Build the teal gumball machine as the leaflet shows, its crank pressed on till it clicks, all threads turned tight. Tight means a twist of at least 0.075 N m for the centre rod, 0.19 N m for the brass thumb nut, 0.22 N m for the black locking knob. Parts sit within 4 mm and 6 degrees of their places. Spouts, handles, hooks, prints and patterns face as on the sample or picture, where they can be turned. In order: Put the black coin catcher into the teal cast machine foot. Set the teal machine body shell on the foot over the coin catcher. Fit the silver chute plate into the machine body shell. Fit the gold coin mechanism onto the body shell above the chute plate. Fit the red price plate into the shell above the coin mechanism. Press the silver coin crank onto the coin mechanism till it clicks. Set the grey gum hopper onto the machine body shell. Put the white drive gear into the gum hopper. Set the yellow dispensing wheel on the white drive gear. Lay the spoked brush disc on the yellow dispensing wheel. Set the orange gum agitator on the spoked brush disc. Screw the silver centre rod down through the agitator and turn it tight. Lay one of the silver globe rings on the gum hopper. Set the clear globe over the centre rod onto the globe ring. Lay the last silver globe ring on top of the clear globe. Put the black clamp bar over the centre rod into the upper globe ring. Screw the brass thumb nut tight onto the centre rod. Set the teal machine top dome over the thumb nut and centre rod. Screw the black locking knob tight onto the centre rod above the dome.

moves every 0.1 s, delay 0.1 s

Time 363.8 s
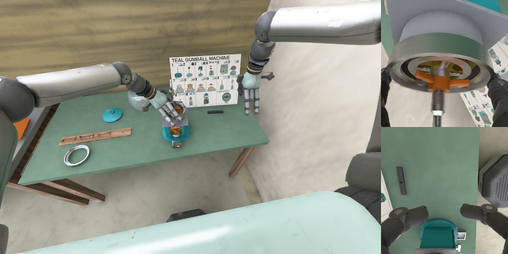C553 R564613375500600500515500401035t500472629i523599632m500526631r477603629e597518313 L477632379554582520466499594116t500563649i523396628m500429648r477397628e403547301

hold
hold
L500502498
L500504499
L500505499
L499504499
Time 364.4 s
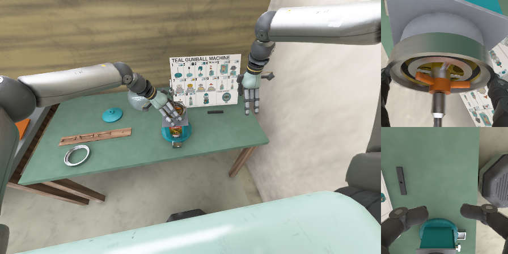C553 R564613375500600500515500401035t500472629i523599632m500526631r477603629e597518313 L477633379554582520466499594116t500563649i523396628m500429648r477397628e403547301

L499500499
hold
L500500499
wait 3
L500501498
hold
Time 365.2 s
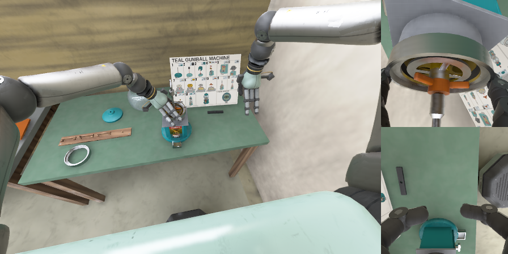C553 R564613375500600500515500401035t500472629i523599632m500526631r477603629e597518313 L477633379553582520466499594116t500563649i523396628m500429648r477397628e403547301

hold
hold
Lt500510498m500491497
Lt500509498m500488495
Lm500486493
Lt500509497m500490495
